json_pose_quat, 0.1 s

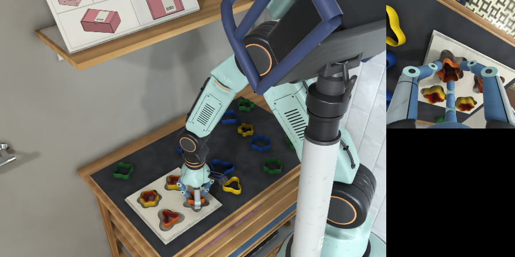R 376 124 911, 1 -1 -100, 9 100 -1, 40, tips 0 -27 147, 24 15 146, -25 14 147. Base. Camera -254 628 1823, 62 -49 -62, -64 -77 -3
{"arm": {"position": [0.376, 0.124, 0.911], "rotation": [0.003, 0.043, 0.999, -0.005], "gripper": 0.040, "thumb": [0.000, -0.027, 0.147], "index": [0.024, 0.015, 0.146], "middle": [-0.025, 0.014, 0.147]}, "base": [0.000, 0.000, 0.000]}

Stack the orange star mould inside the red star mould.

{"arm": {"position": [0.376, 0.124, 0.905], "gripper": 0.025, "thumb": [0.000, -0.023, 0.145], "index": [0.021, 0.013, 0.145], "middle": [-0.019, 0.010, 0.144]}}
